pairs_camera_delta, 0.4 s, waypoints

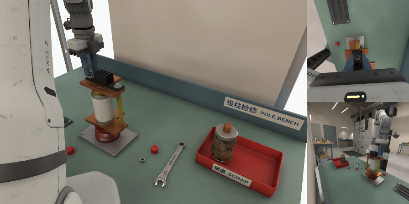R -221 -111 743, 0 83 56, 56 -46 68, 24. Base. Camera 594, 0 -83 -56

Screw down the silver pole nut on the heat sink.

position x=+0 y=+1 z=+0 rotation rx=+0.1 ry=-43.2 rz=-29.1 | base forward=+0 left=+0 turn_left=+0.0
